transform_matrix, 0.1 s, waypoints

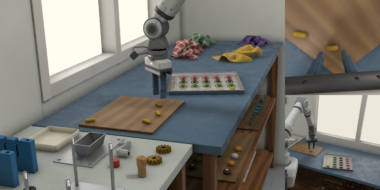R 567 -222 57, -1 0 -100, 43 -90 -1, 41. Base. Camera 609 1238 490, 1 -96 -29, -100 0 -5
matrix: 0.902 0.431 -0.009 0.567 0.431 -0.902 0.003 -0.222 -0.007 -0.006 -1.000 0.057; gripper: 0.041
base: 0.000 0.000 0.000

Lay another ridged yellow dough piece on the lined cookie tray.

matrix: 0.905 0.424 -0.004 0.571 0.424 -0.905 0.005 -0.221 -0.002 -0.006 -1.000 0.055
base: -0.001 0.000 0.000
